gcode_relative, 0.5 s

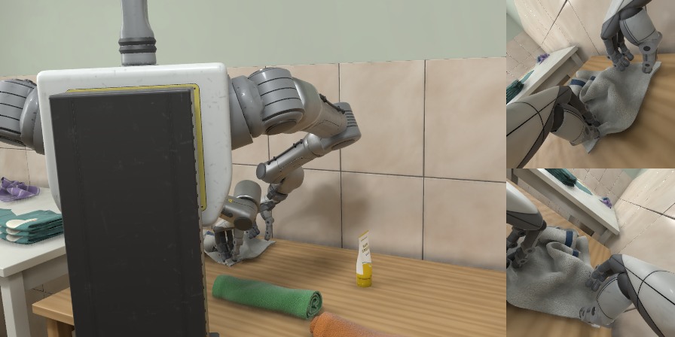R 759 -234 38, 1 1 -100, 65 76 1, 39, tips 14 23 134, 25 78 135, 7 79 135, -11 79 131. L 628 -144 19, 1 1 -100, -82 -57 -1, 0, tips 17 -42 135, 26 -56 136, 10 -57 136, -11 -52 132. Base. Camera -967 -155 592, 98 -4 -19, -5 -100 -5

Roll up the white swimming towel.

T1 G91 G1 X0.5 Y-0.5 Z1.4 A0.0 B0.0 C0.0 S39.4
